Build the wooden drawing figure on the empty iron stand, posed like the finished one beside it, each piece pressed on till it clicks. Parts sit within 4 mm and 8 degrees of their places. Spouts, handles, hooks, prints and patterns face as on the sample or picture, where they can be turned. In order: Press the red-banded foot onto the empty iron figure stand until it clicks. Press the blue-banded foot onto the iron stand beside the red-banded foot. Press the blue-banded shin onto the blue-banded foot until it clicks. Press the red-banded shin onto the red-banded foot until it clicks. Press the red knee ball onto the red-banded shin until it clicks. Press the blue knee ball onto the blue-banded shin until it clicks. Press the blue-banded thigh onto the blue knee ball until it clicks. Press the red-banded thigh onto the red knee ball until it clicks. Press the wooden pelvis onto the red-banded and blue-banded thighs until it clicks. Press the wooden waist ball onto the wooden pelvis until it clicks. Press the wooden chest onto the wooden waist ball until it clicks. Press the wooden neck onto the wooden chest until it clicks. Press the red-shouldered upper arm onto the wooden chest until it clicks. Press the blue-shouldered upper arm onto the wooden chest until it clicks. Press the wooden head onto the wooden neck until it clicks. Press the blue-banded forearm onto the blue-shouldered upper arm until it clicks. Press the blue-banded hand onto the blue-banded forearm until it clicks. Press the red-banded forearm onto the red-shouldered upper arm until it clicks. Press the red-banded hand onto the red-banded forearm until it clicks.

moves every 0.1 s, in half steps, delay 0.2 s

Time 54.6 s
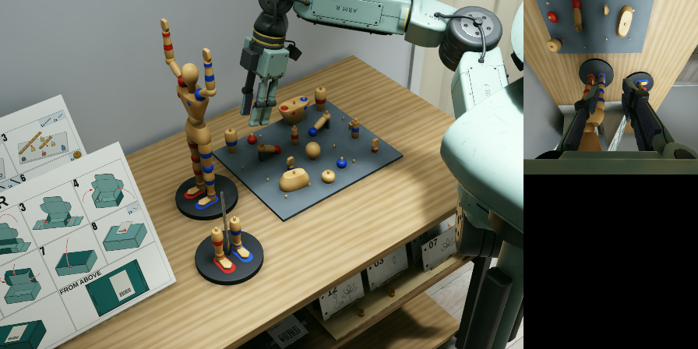C542 R485712539478596481558497418038e582668525

R489570587509502491500
R489572585511500491500
R491570581511498491500
R493566575509500491500
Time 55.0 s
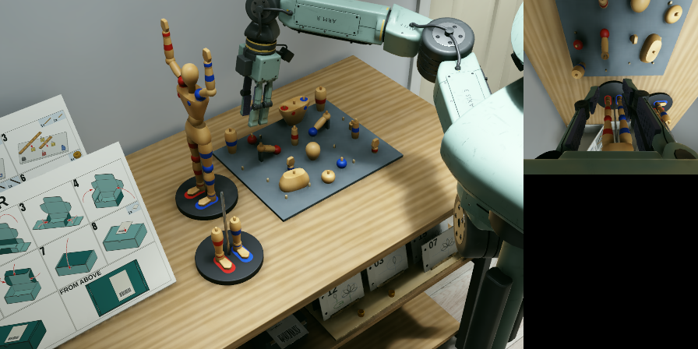C542 R483727558485598486557497418038e571675527

R494564564510500493500
R495554546508500496500
R496542530506500498500
R495528516
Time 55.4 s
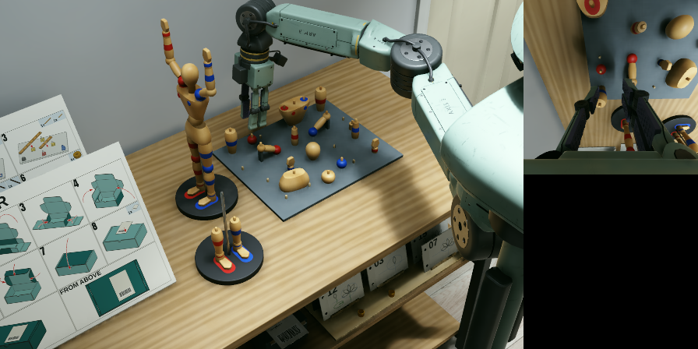C542 R482742574491599492558499418038e561682526

hold
hold
hold
hold
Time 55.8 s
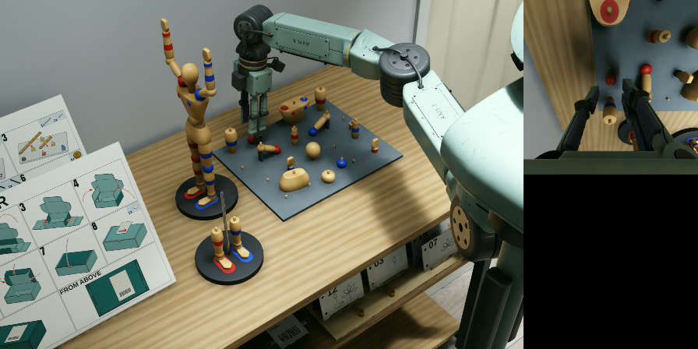C542 R481745576491599493558500418038e559684526

R502518500
R502534500502500498500
R500542500
R498540500
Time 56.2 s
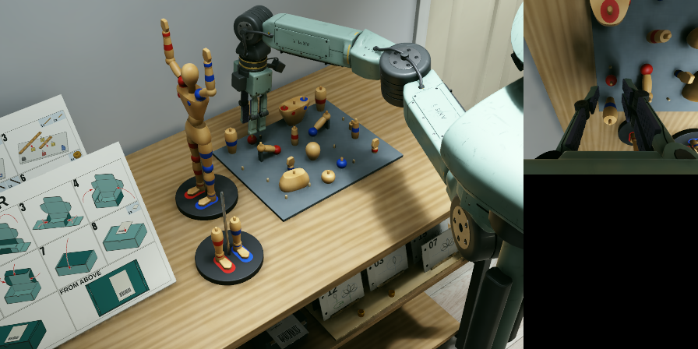C542 R482748576491599494558500418038e559686526

R500534500
R500524500
R500512500
hold
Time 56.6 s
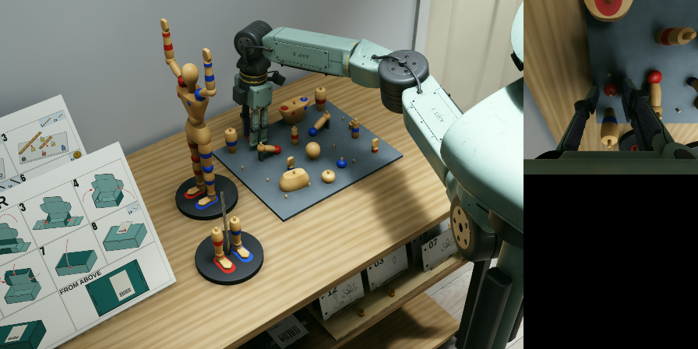C542 R481756576492600494558500418038e559689527

hold
hold
R500500500500500500462
hold
hold
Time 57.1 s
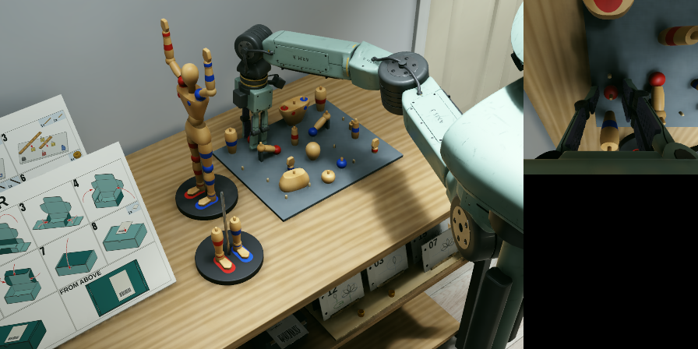C542 R481757576492600494558500418038e559689527

hold
hold
hold
hold
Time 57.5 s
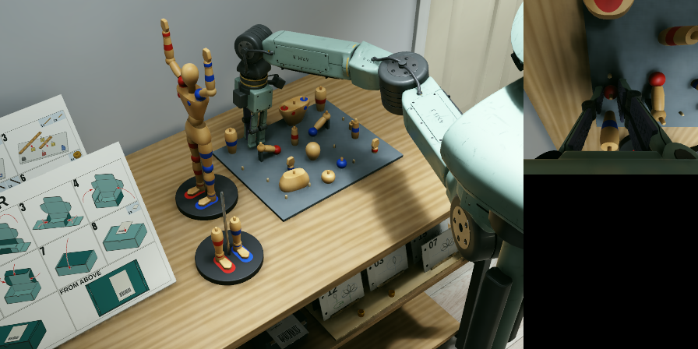C542 R481757576492600494558500418022e559689527

hold
R502490498
R502472492498498500500
R501450480
